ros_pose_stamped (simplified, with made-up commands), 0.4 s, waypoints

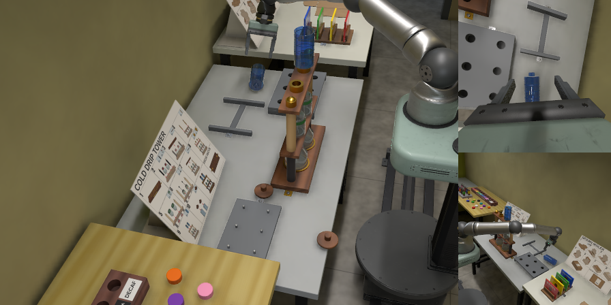R 674 -287 177, 11 38 -92, 95 24 22, 83. Camera 178 1348 1217, 28 -69 -67, -95 -30 -8
pose: {position: {x: 0.6744, y: -0.2869, z: 0.1770}, orientation: {x: -0.585, y: -0.785, z: -0.189, w: 0.070}}
gripper: {position: 0.0828}

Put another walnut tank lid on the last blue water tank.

pose: {position: {x: 0.6965, y: -0.3149, z: 0.0835}, orientation: {x: -0.615, y: -0.772, z: -0.160, w: 0.002}}
